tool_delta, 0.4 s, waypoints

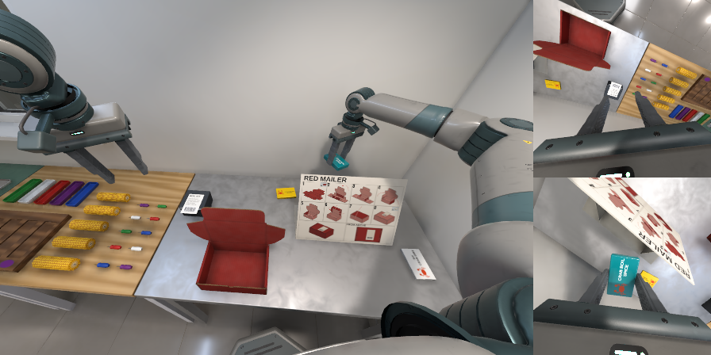R 301 498 621, -2 100 6, -90 1 -43, 60. L -332 296 319, -10 97 24, -91 1 -42, 60. Base. Camera 778, 0 70 72, 100 0 0

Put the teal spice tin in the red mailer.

R528582445500500509497 L499500500500500500500 B500500500
